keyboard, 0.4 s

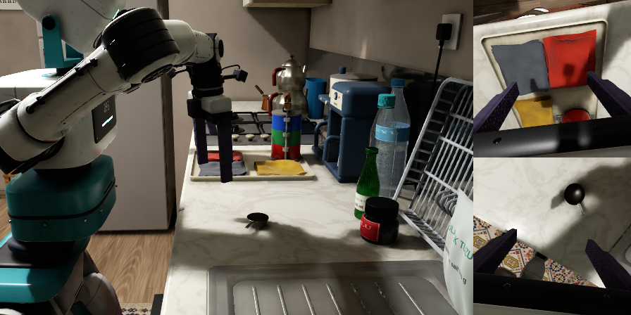R -49 301 921, 6 100 6, 45 2 -89, 121. L -75 309 1370, 24 97 1, -6 0 100, 120. Base. Camera 446, 0 29 96, 100 0 0

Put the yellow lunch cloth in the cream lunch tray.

esc
